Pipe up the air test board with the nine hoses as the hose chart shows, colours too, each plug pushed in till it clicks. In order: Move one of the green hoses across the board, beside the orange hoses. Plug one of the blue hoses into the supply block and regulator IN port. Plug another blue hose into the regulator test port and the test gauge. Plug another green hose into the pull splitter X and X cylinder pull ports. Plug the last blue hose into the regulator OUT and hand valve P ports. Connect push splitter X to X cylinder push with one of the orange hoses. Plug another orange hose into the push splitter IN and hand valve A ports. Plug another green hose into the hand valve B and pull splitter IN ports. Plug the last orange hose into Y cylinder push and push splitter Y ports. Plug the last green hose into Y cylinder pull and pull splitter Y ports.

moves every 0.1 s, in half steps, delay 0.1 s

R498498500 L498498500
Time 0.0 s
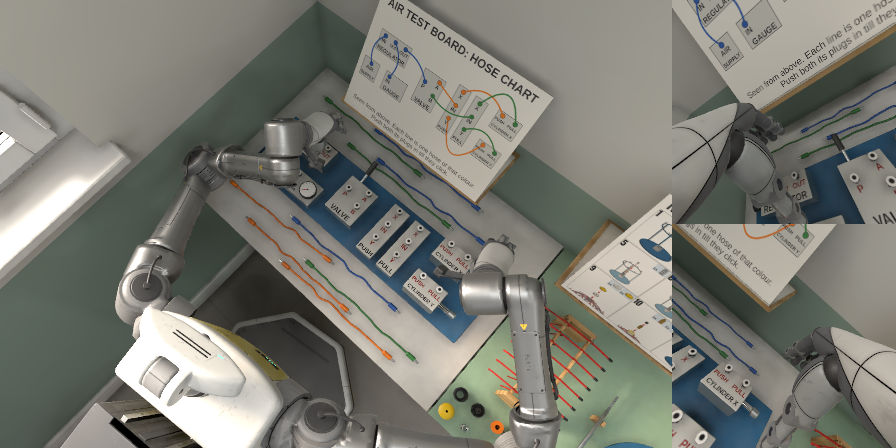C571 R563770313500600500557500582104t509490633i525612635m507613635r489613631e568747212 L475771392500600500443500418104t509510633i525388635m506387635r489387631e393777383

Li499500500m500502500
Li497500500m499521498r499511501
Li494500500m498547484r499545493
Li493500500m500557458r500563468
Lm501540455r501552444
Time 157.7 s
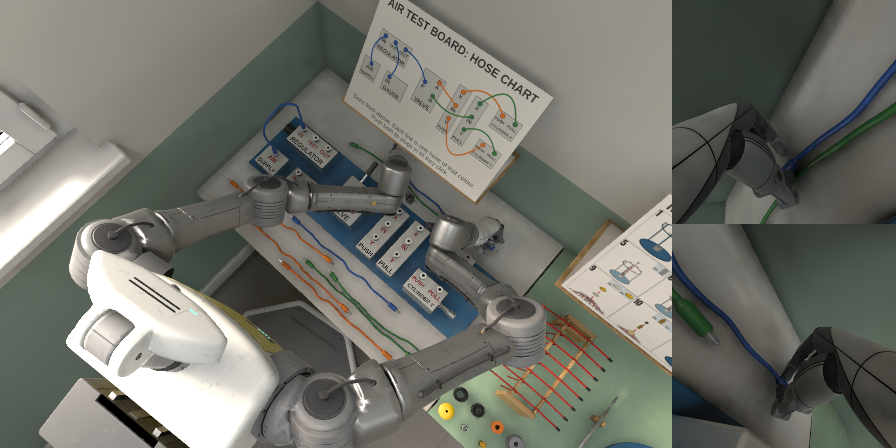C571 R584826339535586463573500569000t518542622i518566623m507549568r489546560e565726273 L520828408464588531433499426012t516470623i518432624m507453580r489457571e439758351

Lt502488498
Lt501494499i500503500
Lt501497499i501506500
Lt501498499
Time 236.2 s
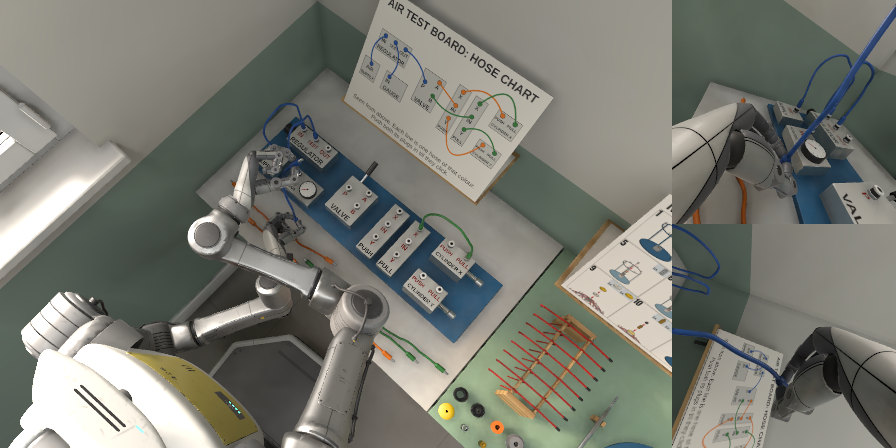C571 R463723358593521531475474593000t518541622i519564624m507548567r489547560e494744281 L450813358558549565575499434000t518460622i519438623m507452569r489454562e364794269

Rt501513495 Lt503472486r500499499
R503496496500500502500t501513494 L500494498t503472486m500500499
R507494493500500508500t501513494e508496500 L496486501502502500500t503472486
R516492491499500514500t501513495e515494499 L493476503t503472485
R527496489500500522500t501513495e518504491 L487472504504504501500t503472485
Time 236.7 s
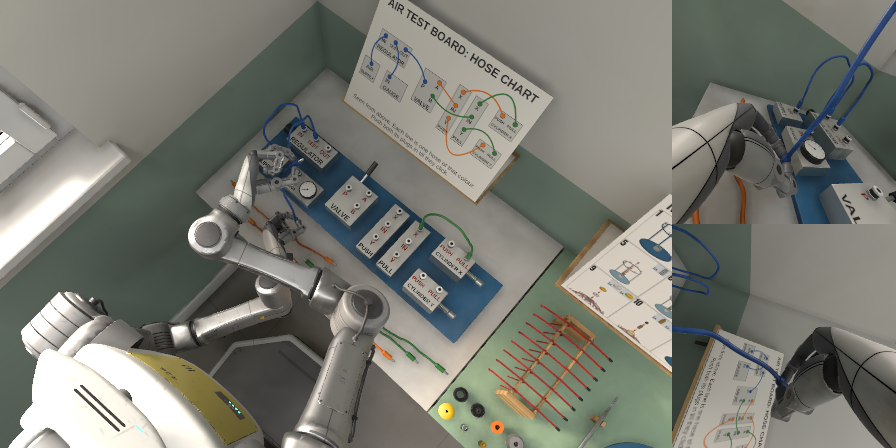C571 R464723358592523531476474593000t518541622i519564624m507548567r489547560e495744281 L449812358558549565575499434000t518460622i519438623m507451568r489453561e364794269

R535504486499502528500t501513495 L485470505506504499500t503472486
R543514486498502530500t501513494 L483470505508508500500t503472486
R550520485498502532500t501516493i503485492e532522472 L483470505508510500500t503472486
R553528488498500532500t502519491i504482490e537522466 L483476505508510500500t503472486
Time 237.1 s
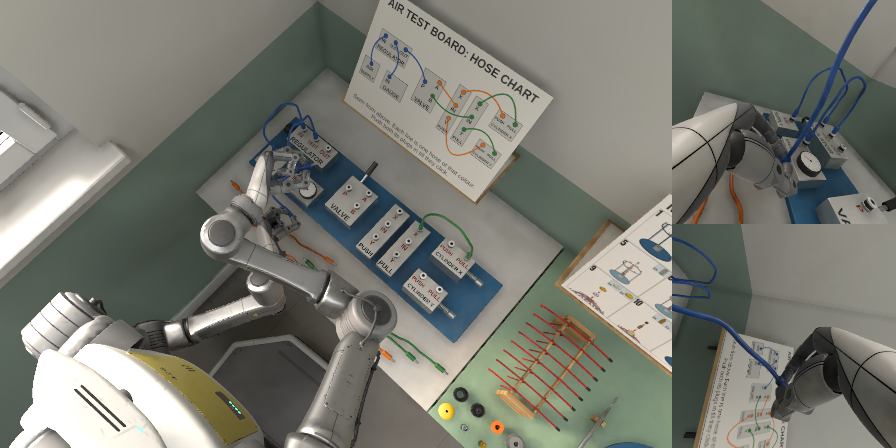C571 R470724356587540530481471594000t518541622i519564624m507548567r489547560e498747278 L447807359560547565572502431000t518460622i519438623m507451568r489453561e359794270

R555532488497500534500t501518492i503483491e532530461 L483480505510510500500t503472486
R555536490497502534500t501515494i503486494 L487480504510510500500t503472486
R553536492500502533500t501513494i503488494 L489482504508510500500t503472486
R552540496500502533500t501516493i503485492 L491484504508510500500t503472486
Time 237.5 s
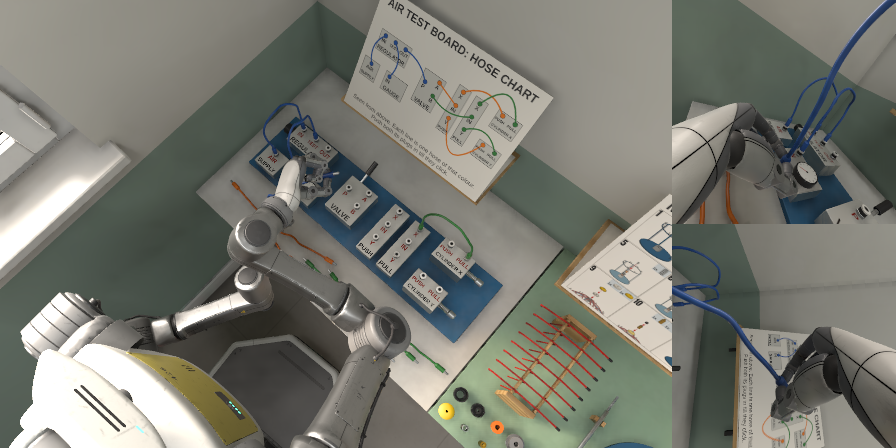C571 R480731354576558529488469594000t518541622i519563624m507548567r489547560e504753271 L444803360564543563568506427000t518460622i519438623m507451568r489453561e351793273

R553542500500502533500t501513495i502487494e522528459 L493486505509508498500t503472486
R552542504499502535500t500513495e540510463 L495490505506508499500t503472486
R550542506500500533500t501515494i502486493e558494464 L501494506506508499500t503472486
R547544509498500532500t501517492i502483491e554492466 L505498507506506499500t503472486
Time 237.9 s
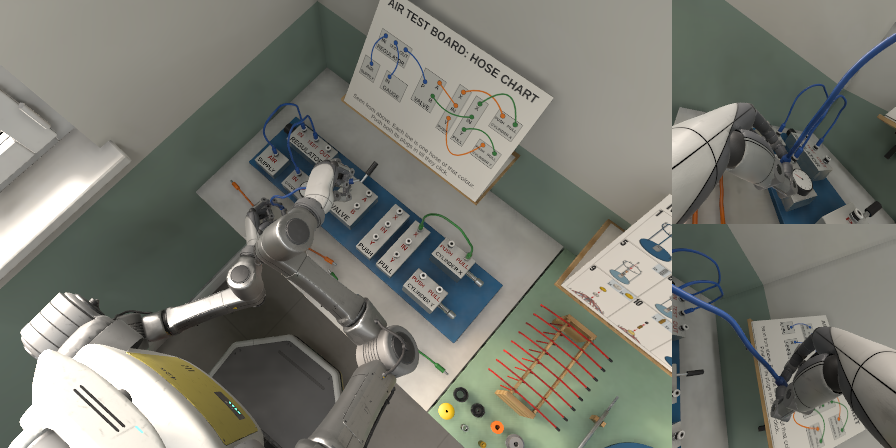C571 R491742354558577527498469595000t518541622i520564624m507548567r489547560e510758262 L442800362569539560562510422000t518460622i519438623m507451568r489453561e346791275

R544546513497500534500t502520491i503481490e535504466 L509500506504504499500t503472486
R540546516499500535500t502523489i504479488 L511502508502504498500t503472486
R537546519499500535500t502525487i505476485 L513504509t503472486
R534544523499500535500t503528485i506474483 L516506511t503472486e514502523
